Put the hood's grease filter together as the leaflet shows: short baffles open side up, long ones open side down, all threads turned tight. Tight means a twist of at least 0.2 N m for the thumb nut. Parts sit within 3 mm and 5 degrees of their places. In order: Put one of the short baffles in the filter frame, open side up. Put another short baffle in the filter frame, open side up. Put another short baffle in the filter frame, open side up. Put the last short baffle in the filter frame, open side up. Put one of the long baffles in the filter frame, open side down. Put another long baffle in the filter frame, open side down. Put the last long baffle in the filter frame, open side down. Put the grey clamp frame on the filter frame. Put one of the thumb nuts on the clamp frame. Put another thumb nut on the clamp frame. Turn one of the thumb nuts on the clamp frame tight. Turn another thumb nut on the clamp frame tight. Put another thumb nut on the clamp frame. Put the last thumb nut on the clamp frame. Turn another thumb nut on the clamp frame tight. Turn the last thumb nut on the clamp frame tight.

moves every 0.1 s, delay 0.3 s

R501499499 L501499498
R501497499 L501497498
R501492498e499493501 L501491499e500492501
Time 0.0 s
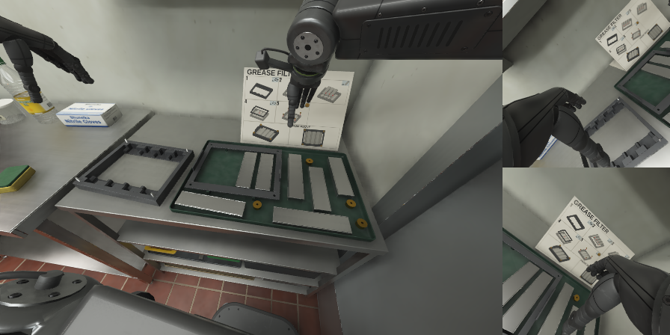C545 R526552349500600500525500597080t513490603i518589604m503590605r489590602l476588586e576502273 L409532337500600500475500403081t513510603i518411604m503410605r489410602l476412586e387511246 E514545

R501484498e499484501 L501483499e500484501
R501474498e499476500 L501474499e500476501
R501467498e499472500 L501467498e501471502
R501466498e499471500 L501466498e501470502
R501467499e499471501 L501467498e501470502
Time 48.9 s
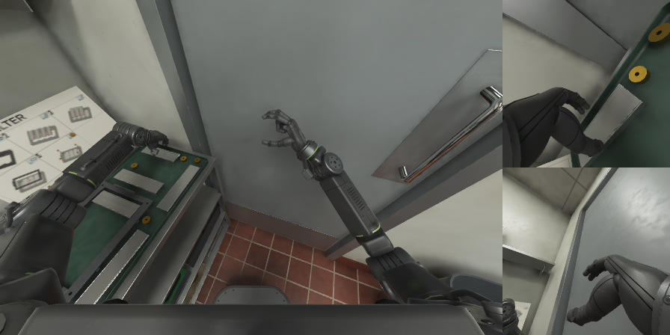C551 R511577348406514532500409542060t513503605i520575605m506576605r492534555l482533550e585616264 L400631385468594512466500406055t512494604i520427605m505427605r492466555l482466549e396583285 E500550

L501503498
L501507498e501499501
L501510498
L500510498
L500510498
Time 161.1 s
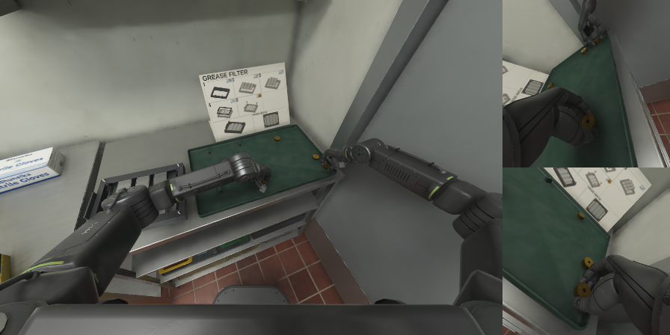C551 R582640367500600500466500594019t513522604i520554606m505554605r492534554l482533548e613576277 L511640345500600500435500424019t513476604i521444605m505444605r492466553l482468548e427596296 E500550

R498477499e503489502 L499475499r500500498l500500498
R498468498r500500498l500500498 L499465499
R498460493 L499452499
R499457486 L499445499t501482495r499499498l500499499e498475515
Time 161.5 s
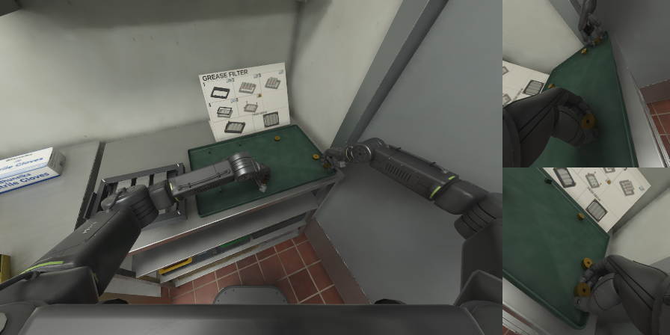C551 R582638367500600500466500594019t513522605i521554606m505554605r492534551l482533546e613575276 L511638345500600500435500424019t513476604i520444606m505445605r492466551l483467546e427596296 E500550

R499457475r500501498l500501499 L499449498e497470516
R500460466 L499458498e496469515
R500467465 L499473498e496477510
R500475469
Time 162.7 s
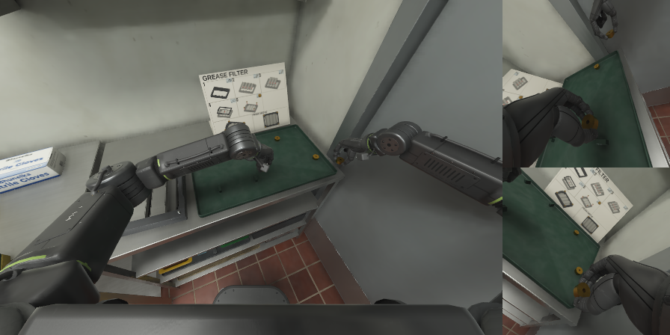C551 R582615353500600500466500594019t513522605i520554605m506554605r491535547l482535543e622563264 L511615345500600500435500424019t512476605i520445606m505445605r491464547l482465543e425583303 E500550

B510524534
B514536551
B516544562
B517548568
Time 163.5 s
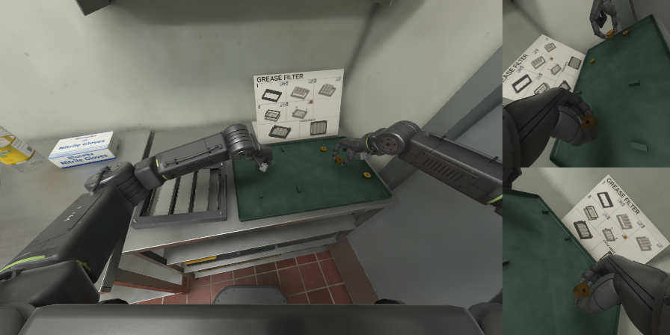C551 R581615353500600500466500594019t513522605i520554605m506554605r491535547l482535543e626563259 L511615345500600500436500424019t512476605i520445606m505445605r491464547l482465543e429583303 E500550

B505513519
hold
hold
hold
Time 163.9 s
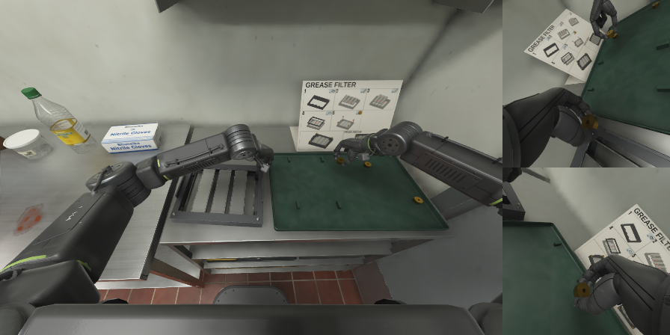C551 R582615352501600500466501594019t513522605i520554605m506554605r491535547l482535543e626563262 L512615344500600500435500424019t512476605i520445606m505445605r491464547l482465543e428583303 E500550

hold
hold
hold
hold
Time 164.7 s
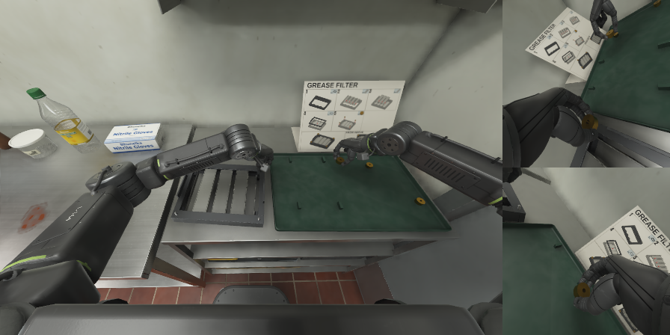C551 R582615353500600500466500594019t513522605i520554605m506554605r491535547l482535543e623563264 L511615345500600500435500424019t512476605i520445606m505445605r491464547l482465543e425583303 E500550

R490499500499496499500 L490500501500496500500e494493501
R480500501498490499500 L480500504499491500500e486489500
R463501502496481497500 L462501510499483500500e475482498
R447502504494473496500 L445502514498476501500e467479494
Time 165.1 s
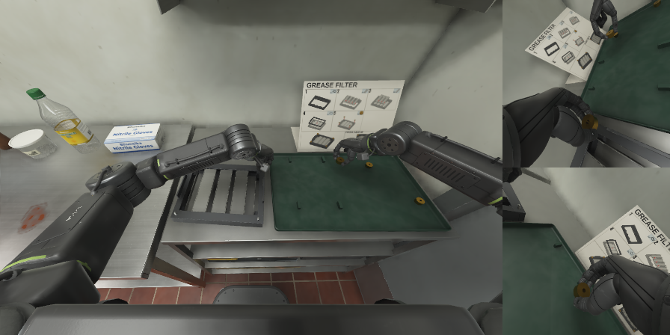C551 R582615353500600500466500594019t513522605i520554605m506554605r491535547l482535543e622563264 L511615345500600500436500424019t512476605i520445606m505445605r491464547l482465543e425583303 E500550

R436502505494467496500 L433502518497470501500e461475491
R430501506494464496500t502519494i498490497m499492497r500501500 L426502519497467501500e461473489
R430502505495462498500 L424503520498465501500e463472488
R431501504496461499500 L423502520499464501500e466472487
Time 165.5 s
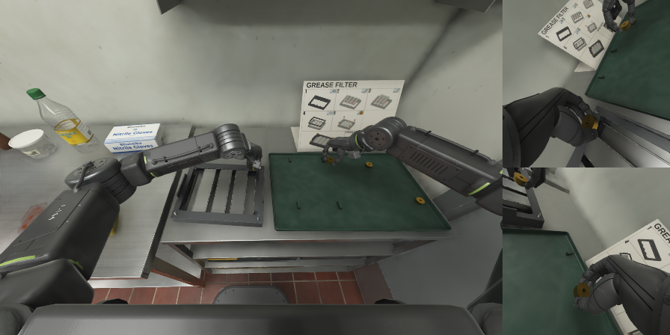C551 R570616354503600496448505585019t513522605i520554605m506554605r491535547l482535543e619565270 L499616349499600499450498413019t512476605i520445606m505445605r491464547l482465543e418578303 E500550

R430502504497460501500 L421502521500463501500e469469487
R429502504498459502500 L418502521501462501500e472473486
R430502504500459504500 L418503521502463501500e476477486
R433502504501459505500 L422504520503464501500e481485487
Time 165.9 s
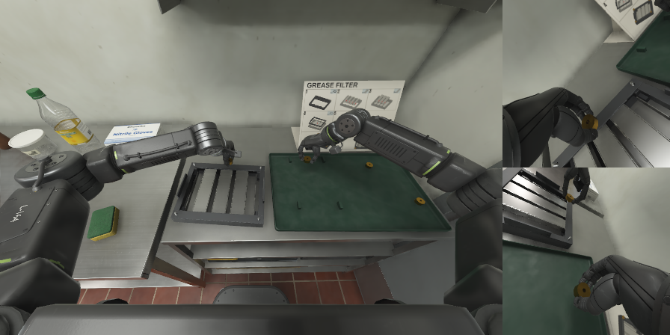C551 R550617356509599492419511557019t513522604i520554606m505554605r491536547l482535543e609568285 L477617355500600496486496401019t512476605i520445606m505445605r491464547l482465543e406570299 E500550

R436502503502460507500 L433506517503469501500e487494490
R440503503503462508500e443502529 L447509513503475501500e492499493
R448505502503467507500e447497525 L465511508502483501500
R458508502503473506500e454495519 L481510504
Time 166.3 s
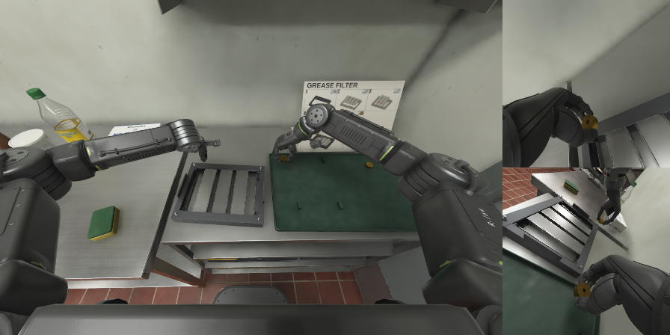C551 R529618358508600495402509517019t513522604i520554606m505554605r491536547l482535543e594571297 L452619362501600498525498403019t512476605i520445606m505445605r491464547l482465543e398563294 E500550

R473510501502482504500e466498512 L492507501
R485510500
R495507499
hold
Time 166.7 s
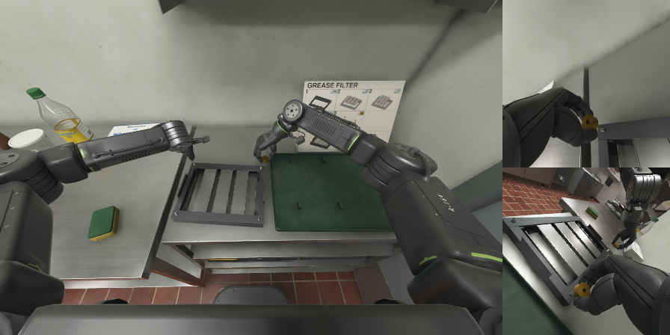C551 R512620359502600499402502482019t513522604i520554606m505554605r491536547l482535543e578571305 L441622365501600500543500409019t512476605i520445606m505445605r491464547l482465543e396562292 E500550

hold
R501500499501500500500
hold
hold
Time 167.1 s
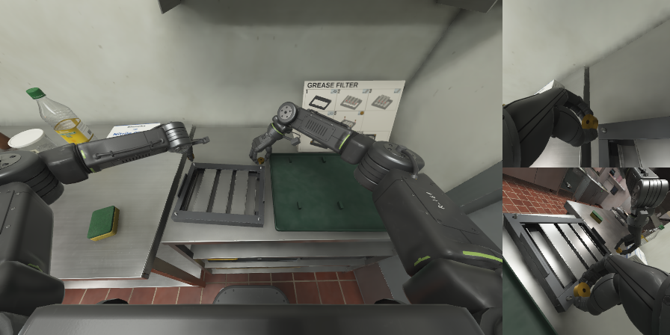C551 R510622360500600500403500476019t513522604i520554606m505554605r491536547l482535543e573571307 L440622365500600500543500410019t512476605i520445606m505445605r491464547l482465543e396563292 E500550

R500499498
hold
L502499498i498511496r500499500l500499500
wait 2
L502499499
hold
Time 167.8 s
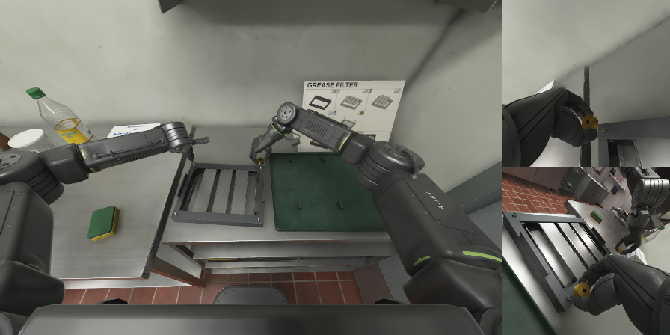C551 R510622360500600500403500476019t513522604i520554606m505554605r491536547l482535543e573571307 L441622365500600500543500410019t512476605i520445605m505445605r491464547l482465543e396563292 E500550

hold
hold
R502503499 L501503498
R503507499 L501507497
R503512499 L502511497
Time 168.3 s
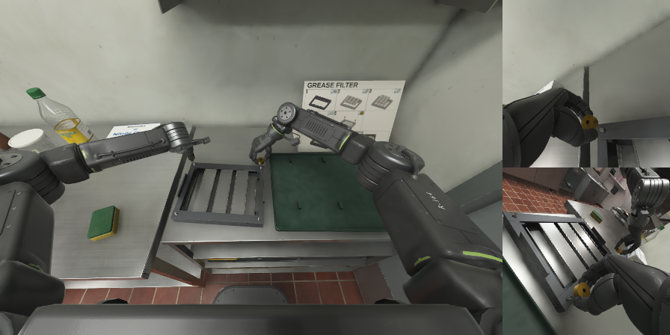C551 R510622360500600500403500476019t513522604i520554606m505554605r491536547l482535543e573571307 L441622365500600500543500410019t512477605i520445605m505445605r492464547l482464543e396563292 E500550

R503513498 L502513497
R502512498 L502512498
R502509499 L501510498
R501508499t501518494i498489496 L501507498
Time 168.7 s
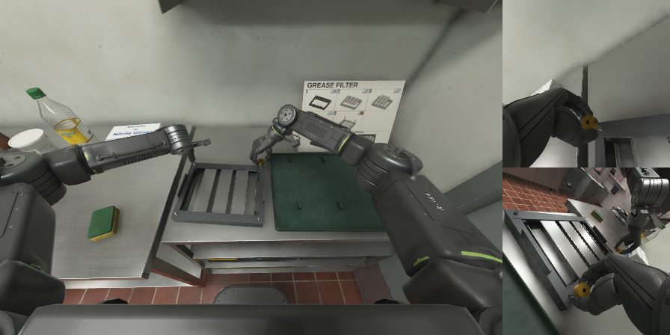C551 R510625360500600500403500476019t513522604i520554606m505554605r491536547l482535543e573572307 L441625365500600500543500410019t512477605i520445605m505445605r492464547l482464543e396564292 E500550

R501506499 L501506498
R500504498
hold
hold
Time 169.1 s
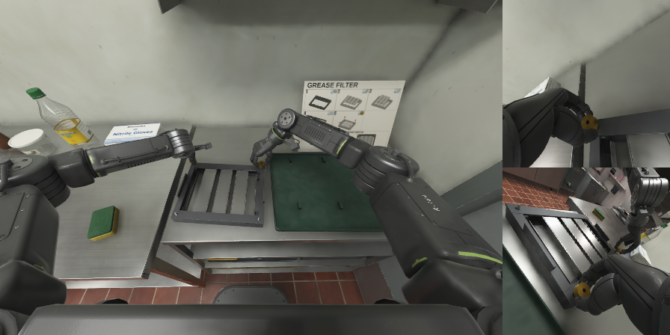C551 R510628360500600500403500476019t513522604i520554605m505554605r491536547l482535543e573574306 L441628364500600500543500410019t512477605i520445605m505445605r492464547l482464543e397565292 E500550

hold
R501501499 L500500499
R501500499
R501500500 L500500500
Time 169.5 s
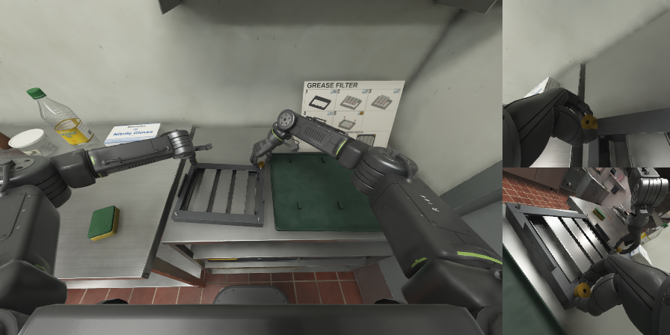C551 R510629360500600501403500476019t512522604i520553605m505553605r491536547l482535543e572575307 L441629365500600500543500410019t512477605i520445605m505445605r492464547l482464543e397566293 E500550

L500500501m501507498
R500500500
R499500499 L499499500
R499500498 L500499498
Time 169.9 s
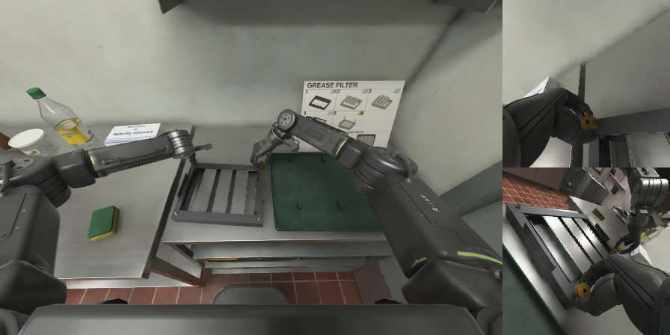C551 R510628360500600500403500476019t512522604i520553605m505554605r491536547l482535543e572575307 L441629365500600500543500410019t512477605i519445605m505445605r492464547l482464543e397566293 E500550

R499500497 L500498497
R500500496 L501499496
R502500497
R503499497 L503499497
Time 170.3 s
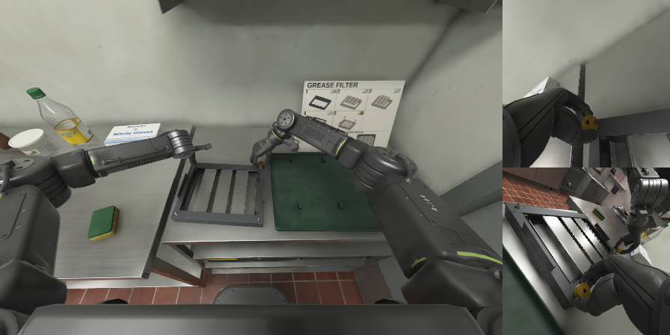C551 R510628360500600500403500476019t512522604i520553605m505554605r491536547l482535543e572575307 L441629365500600500543500410019t511477605i520445605m506444605r492464547l482464543e397566292 E500550

R503499498 L503499498
R503499499 L504499499
R503499501 L503499500
R502499501 L502499501
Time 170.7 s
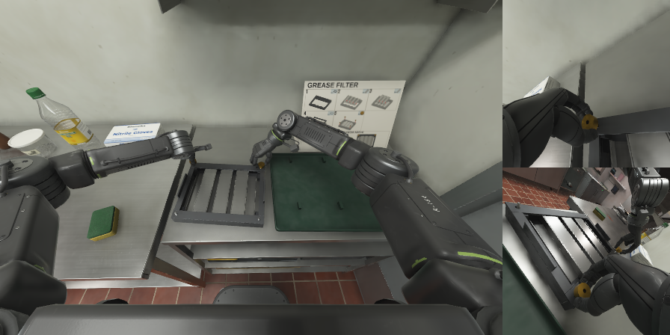C551 R510629359500600500403500476019t512522604i520553605m505554605r491536547l482535543e573575306 L441629364500600500543500410019t511476604i520445605m506444605r492464547l482464543e397566292 E500550

R501499501 L501499501
R501499500 L501499500
R501499498 L501499498t504482494i499511497m499509497
R501500498 L501500498
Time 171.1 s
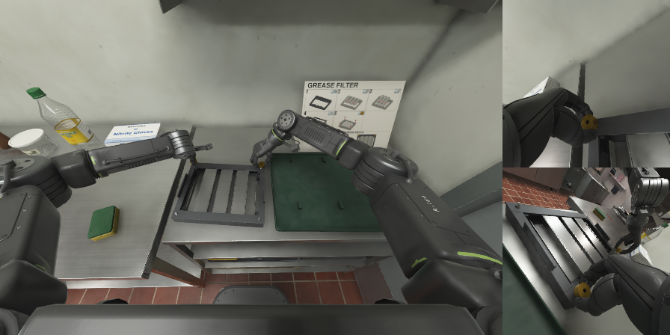C551 R511629360500600500403500476019t512522604i520554605m505554605r491536547l482535543e573575306 L442629365500600500543500410019t511476604i520445605m506444605r492464547l482464543e397566293 E500550

hold
hold
hold
hold
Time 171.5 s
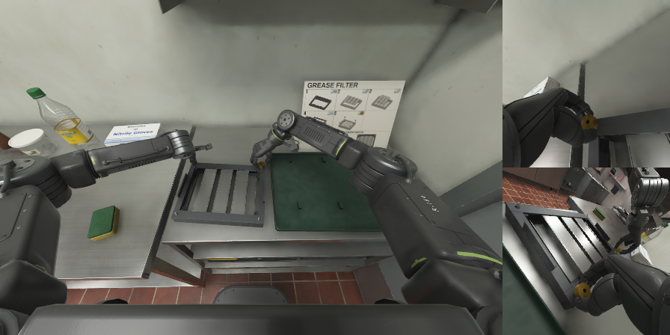C551 R510629360500600500403500476019t512522604i520554605m505554605r491536547l482535543e572575306 L442629365500600500543500410019t512476604i520445605m505444605r492464547l482464543e397566292 E500550

hold
R502500498
R504500498
hold
hold
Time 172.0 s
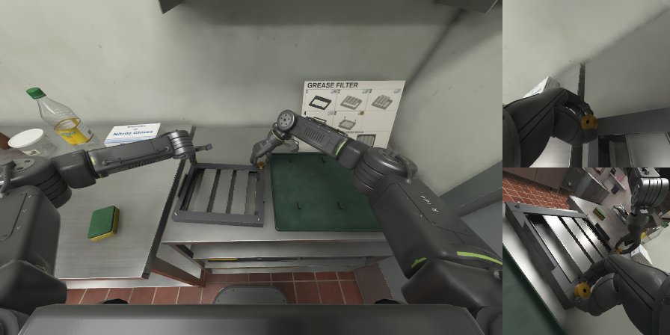C551 R510629360500600500403500476019t512522604i520554605m505554605r491536547l482535543e572575306 L442629365500600500543500410019t512476604i521445605m505444605r492464547l482464543e397566292 E500550

hold
R503501499 L501500499
R503503499t503517495m501491497 L501502499
R503504499 L501503499t503484495
R503505499t503516496i498490497 L502503499i498510497m500508497
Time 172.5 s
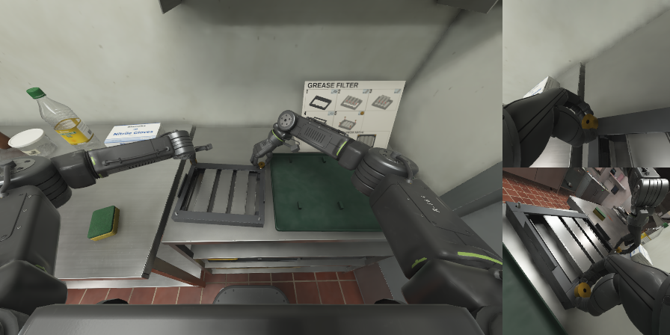C551 R511629360500600500403500476019t512522604i520554605m505555606r491536547l482535543e573575306 L442629365500600500543500410019t512476604i521445605m505444605r492464547l482464543e397566292 E500550

Rt503515496m500492497 L502502499
R503502498500504500500m499492497 L502501499500504500500
R503501499500522500500e519498495 L501500498500522500500t502484495m500507497e490494492
R503500499500544500500 L501499498500544500500
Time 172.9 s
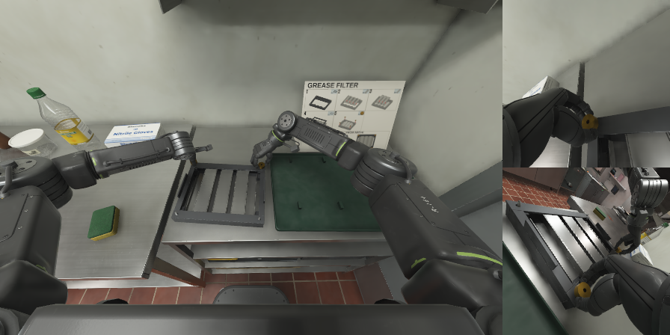C551 R511630360500600500403500476019t512522604i520554605m506555606r491536547l482535543e573576306 L442630365500600500543500410019t513476604i521445605m505445605r492464547l482464543e398567292 E500550

R503500499500561500500 L501499497500560500500
R503500499500568500500 L501500497500568500500
R502500498501566502500e527495489 L501499497501567500500t501485496
R501500498501563502500 L500499499501563499500
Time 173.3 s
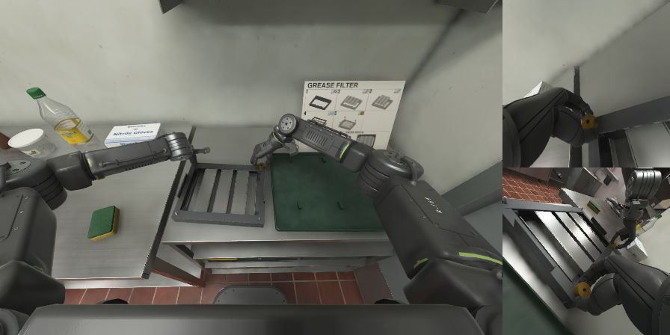C551 R511631360501600500400501493019t513523604i520555606m506555606r491536547l482535543e577575305 L442631365500600499526499404019t513476604i520444605m505445605r492464547l482464543e395566290 E500550

R501500498502561502500 L499499500502560499500
R501500499502562502500 L499499501502560499500
R500500499502564502500e483515503 L499499500502563498500
R501500499502568501500e471512509 L499499500501568498500
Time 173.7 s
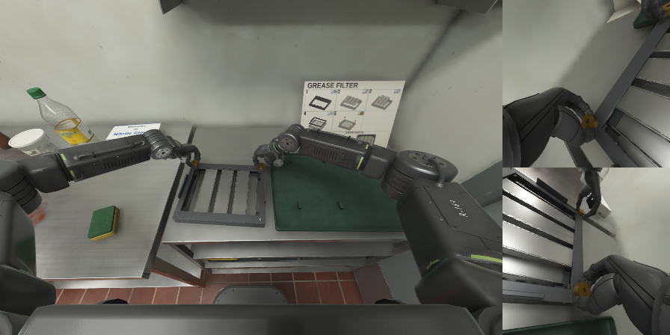C551 R511631360502600499420502559019t513523604i520555606m506555606r491536547l482535543e587573301 L442631364499600498457498410019t513476604i520444605m505444605r492464547l482464543e390562286 E500550

R500500500502568501500t500510497i499491498m500494498e463499516 L500499500501568497500t498490497i498509498m500506498
R501499500502552500500t500504499i500497499m500498499e467491516 L501498499500552497500t499497499i499504499m500502499
R501498500t500499500i500501500m500501500 L502497499500531498500t499501500i500501500m500499500
R501497499501514499500i500502500m500502500 L502497499500514499500t499502500i500499500m500499500
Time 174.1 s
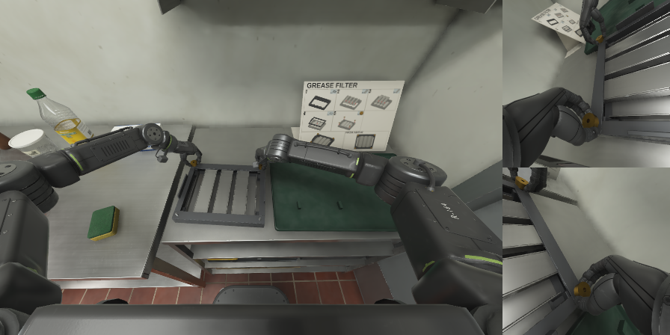C551 R511631360500600499474501596019t513523604i520555606m506555606r491536547l482535543e583577302 L441631365498600499411498455019t515475605i521443606m506444605r492464547l482464543e394566290 E500550

R501497499500502500500t501500500i499503500m500503500 L502497499500502500500t499502500i500499500m500498500
R501497499499480500500t501499500i500503500m500503500e512490499 L502497499500480501500t500502500i500498500m500498500
R501498500497457500500t501495500i500506500m500506500r500499501l500500501 L501497499499457503500t499506500i500495500m500495500r500501501l500501501
R500498499497440499500t500493500i500507500m500506500r500499504 L501497499499440504500t499507500i500495500m500495500r500500503l500500502e467481476
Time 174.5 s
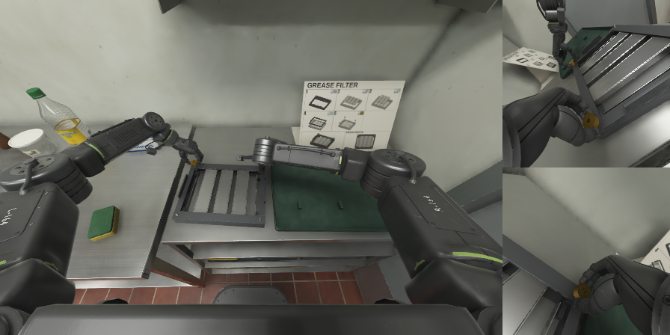C551 R511631360500600500518500598023t512520604i520556605m506556606r491536547l482535543e576575305 L441631365500600500400500498023t515477605i521441606m506443605r492464547l482464543e403569296 E500550

R501498498497434499500t500495500i500505500r500499503l500498504 L501497499499434503500r500501504l500501503
R501497499497433500500t500498500r500498503l501497504 L502497499499434501500t499503500i499499500l501502505
R501497500498435500500t500501500r500499504l501498504 L503498498499436500500t499501500r500502504l501501503
R500497501498435500500t500506500i500494500m500494500r500499505l501500504 L503498499499435500500t499494500i500507500m500505500r500502505l501501504e499489501
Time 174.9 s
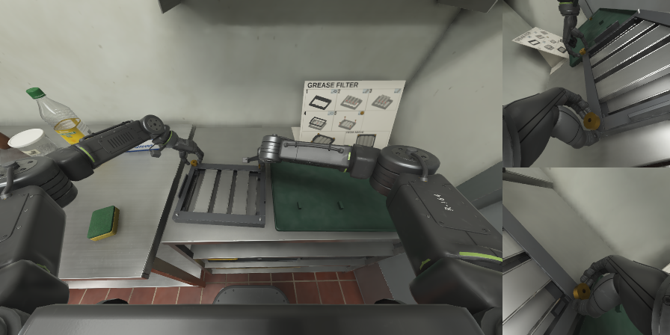C551 R511630360501600497485503599032t513516604i520562606m506561605r491535548l481535543e581571304 L441630365496600498406496465032t514482605i521437606m506438605r492464548l481465544e397567292 E500550

R499497501499432499500 L502499500499432500500r500501504
R498498500499429499500t500505500 L500499501499428500500i500507499m500505500l500501502
R498500499499426499500t500504500i500494500m500495500 L499500502499426500500t500495500i500505499m500505500
R498501497500435499500t500504500i500499500m500499500 L498500502499435500500t500498499m500501499
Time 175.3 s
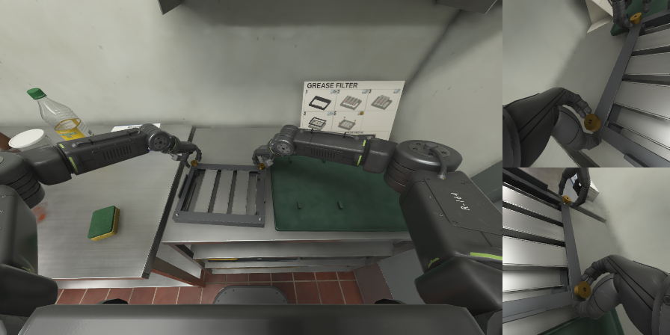C551 R511631360507600495425508565034t513515604i520563606m506563605r491534554l482533548e585567304 L441630365496600493451492413035t513484605i520437606m506437605r492466553l482466548e392560289 E500550

R498501497500455500500t499504500 L499500501500455500500t501492498i499505499m500503499r500500499l500500499
R500501497t500502499i500497499m500498499 L500500500t502485496i499506498m499504498r500500497l501500498
Rt500508498i499494499m499494498r500500498l500500499 Lt503483496i499506499m499505499
R501501499500508500500t501514496i499491498m499492497l500500498 L501500500499507501500t504483496i499506499l501500498
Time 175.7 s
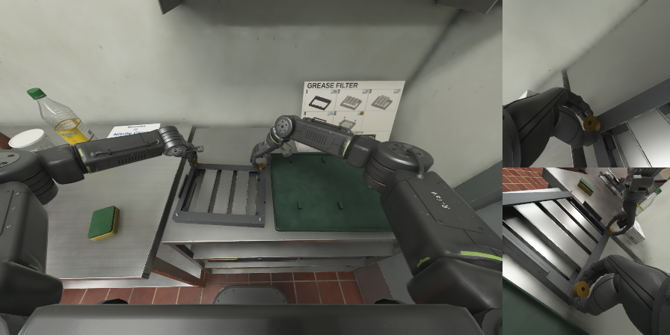C551 R511631360511599500401511496023t513521605i520558606m506556606r491534556l482533550e575571307 L441631365503599490523490403024t512481605i520444605m506444605r492466556l482467550e396562292 E500550

R501501500500533500500t501515496r500500497e522494495 L501500501499532501500t505484496i499507498m500503499r500500498l501500498e491495494
R501501501501555500500t501516496m500493498l501500498 L502501500499554501500r500500498
R501500501501569500500t501515496r500500498l501500498 L502501500499569500500r500500498l500500498
R501500500501574501500i499493498r500500498 L502500499500574499500t504485496r500500498l500500498
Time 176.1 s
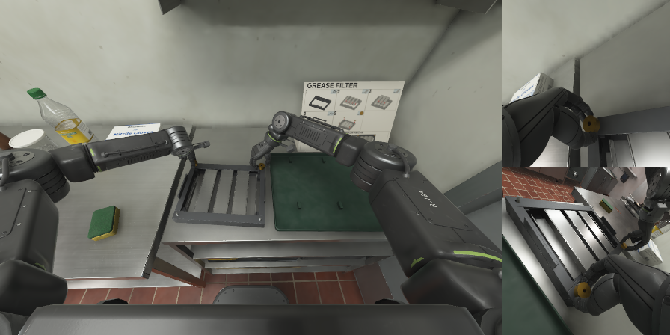C551 R511631360511599502403511478021t513521604i520555605m505555605r491534554l482533549e571572308 L441631365505600491541490409020t509479604i520446605m505447604r492466553l483467548e398563294 E500550

R501500500501574502500r500500498l500500498 L502500500501574499500i499509497r500500498
R502500500501574503500 L501500500501574499500
R502500500502575502500r500500498l500500498e492497504 L502500499501575499500t503487497r500499498l500499498
R502500500502578501500 L502500498501578498500
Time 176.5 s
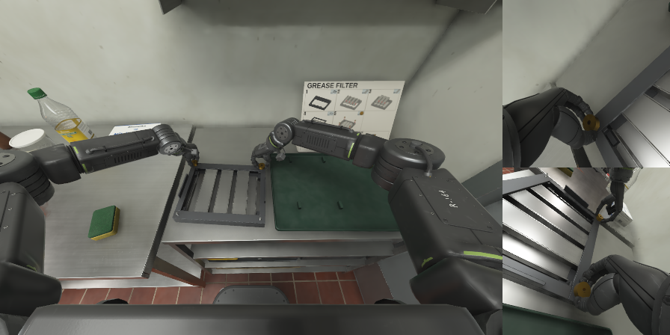C550 R511631360513599496409513540020t513522604i520555605m505555605r492533552l483533547e581567306 L441631365497599488479488403020t511478604i520445605m505446604r492467551l482467546e394561291 E500550

R502500500502580501500e471501510 L502500497501580498500
R502500500502575500500i498492498r500501498l500501499e460491514 L502500497500576497500t500488497i498511497r500499499l500499499
R502499500503554500500e467483512 L502500496500555497500
R502499500502531499500 L501500497
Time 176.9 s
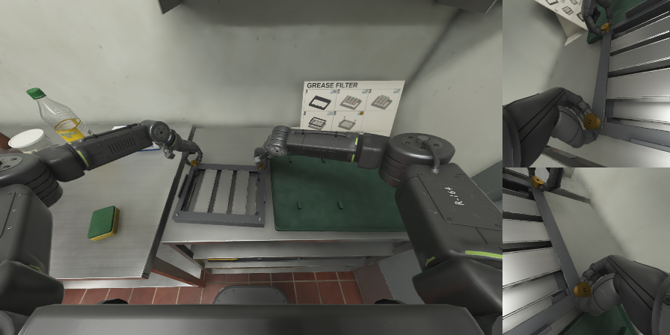C551 R511631360505599488465513593020t513522604i521555605m505555605r492533550l482533545e581565306 L441631365489599494416487447019t512477604i520444605m505446604r492466549l482466544e396564292 E500550

hold
Lt501489497i498512497r499499499l500499500
Ri499494498r500501499l500501499 L500500498499502500500
hold
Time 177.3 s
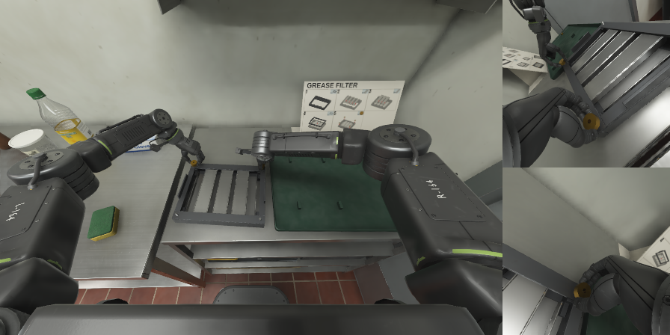C551 R511631360497599489526511596020t512522604i520554605m505555605r492534548l482534544e571561309 L441631365489599501401489506019t511477604i520443605m505446604r492465548l482466543e406568299 E500550

hold
hold
Rt502511498i499496499m500495499r500501500e497496501 L500500497t501492498i499508498m500503499
R502499499t500503500i500499500m500499500r500501500e496491502 L501499496t500498500i500502500m500501500
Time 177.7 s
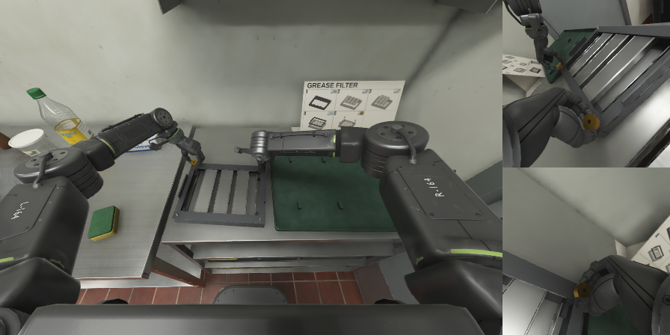C551 R511631360496599490532510594020t512522604i520554605m505555605r492535548l482535543e570561310 L442631365490599502401490513019t511477604i520444605m505446604r491464547l482465543e407568300 E500550

Rt500499500i500501500m500501500r500499500e496488502 Lt500501500i500499500m500499500
R502498498500496500500t500499500i500502500m500502500r500499500 L501498496500496500500t500501500i500498500m500498500
R501497498500477500500t500499500i500502500m500503500 L501498498500476500500t501501500i500498500m500498500
R500496498500453500500t500498500i500503500m500503500 L501497499500453500500t501502500i500497500m500498500e470491480
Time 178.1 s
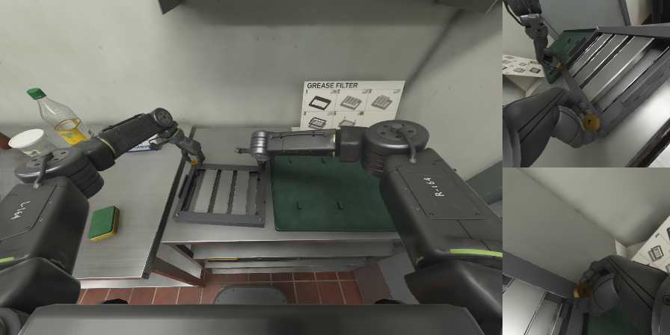C551 R511631360497599490532510594021t512521605i520554605m505555606r492536547l482535543e570560310 L442631365490599502401490513020t510477604i520444605m505446604r491464547l482465543e407568300 E500550

R500496498500434500500t500495500i500506500m500507500r500500501l500500501 L501496499500434500500t501506500i500495500m500494500r500500501l500500501
R500497498500425500500t500496500i500506500r500498502l500499503 L500496499500426500500t501506500r500500503l500502502
R500497498500425501500r500499505l501497504 L501496499501425499500t501504500m500495501r500501503l501502505
R500498499501427501500t500504500i500499500m500498500r500500507l501498506 L501497499502427498500t502498500i500502500m501500501r500502507l501502506
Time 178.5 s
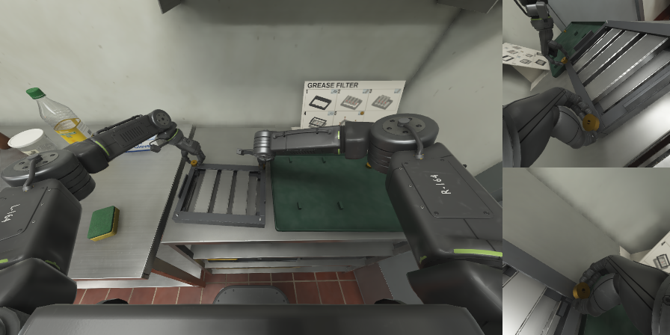C551 R512631360499599489514511598026t513519605i520557605m505557606r492535547l482535543e573556309 L442631364489599499401489494025t511479604i520441605m505443604r491464547l482465543e403567297 E500550

R499498500501429502500t500508500i500495500m500494500 L502498500502429497500t501494500i500505500m501504501
R499498500501430502500l500500503 L501499500502430498500i500505500
R499499500501429502500t500506500i500495500m500499500 L501500500502429499500t500495500i500506500m500505500l500500501
R500501498500425502500t500503499i499499500m500498499 L500500501502425500500t500496500i500505500m500505500
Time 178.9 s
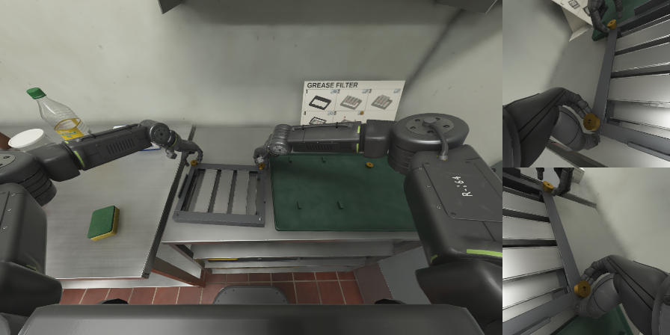C551 R511630359507599489448513585035t512515605i520563605m505563606r492533551l482533546e581555307 L441630365490599492428487432035t511484604i520437605m505437605r491465550l482466546e394561291 E500550

R500502497500433503500t501507498i499497499m500496498r500500499l500500499 L499500501502433500500t500498499i499502499m500502499
R499502496500453503500t501512496i499494498m500493497r500500497l501500498e470515506 L499500500502453500500t502492498i499503499m499504498r500500499l500500499
Rt501512496i499493498 Lt503486496i499504498m499505497r500500497l501500498
R500501497500490501500t501513496i499493498m500494498l501500498 L500500499t503485496i499505499m499505498
